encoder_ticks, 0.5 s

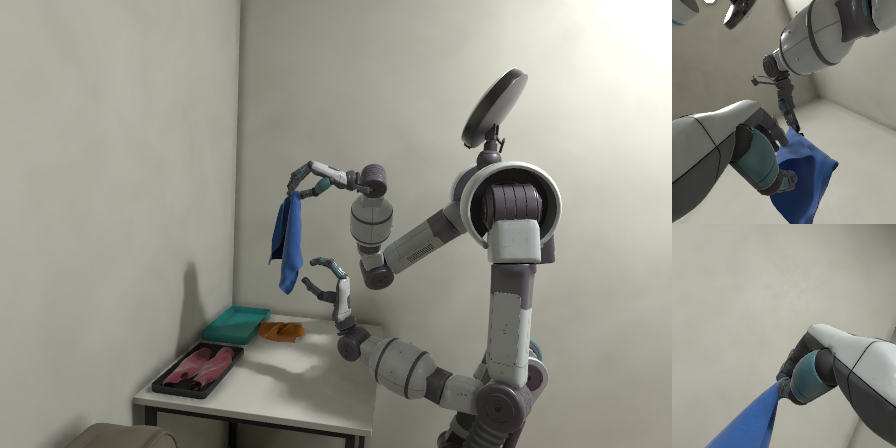R joints 56 13 -40 136 -12 -90 36, 622 35 589, 77 10 -63, 63 9 77, 0, tips 20 49 152, 28 65 155, 6 64 154. L joints 4 11 -24 108 18 55 -24, 547 55 350, 91 -11 41, 41 -3 -91, 46, tips 21 -25 153, 30 -91 155, 6 -91 154. Torso joints 552. Base. Camera 266 1400 704, 16 -98 -14, -98 -17 6
2682,2191,1592,3594,1911,1023,2462,0,20,49,152,28,65,155,6,64,154,2096,2178,1771,3278,2257,2677,1771,46,21,-25,153,30,-91,155,6,-91,154,552,0,0,2048

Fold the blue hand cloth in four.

2682,2191,1592,3594,1911,1023,2462,0,24,70,144,29,49,148,6,57,151,2170,2168,1716,3201,2277,2790,1704,46,21,-24,153,30,-91,155,6,-91,154,552,0,0,2048
